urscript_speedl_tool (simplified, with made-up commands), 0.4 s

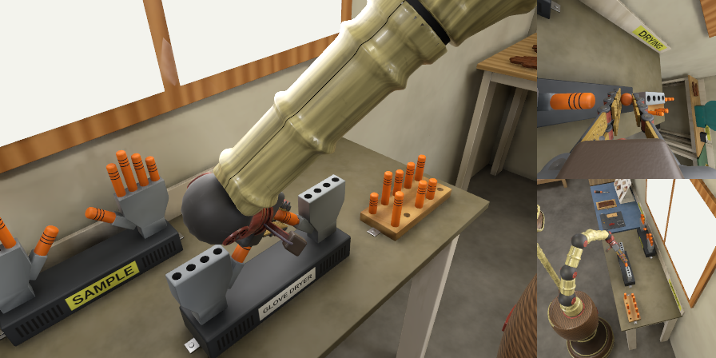R -16 461 540, 23 66 71, 55 -69 46, 22. Base. Camera 651, -4 57 82, 100 8 0

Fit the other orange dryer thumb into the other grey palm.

speedl(in_tool([-0.018, 0.001, 0.035, 0.00, 0.00, 0.00]), a=5)
rq_move(229)
set_base([0.000, 0.000, 0.000])
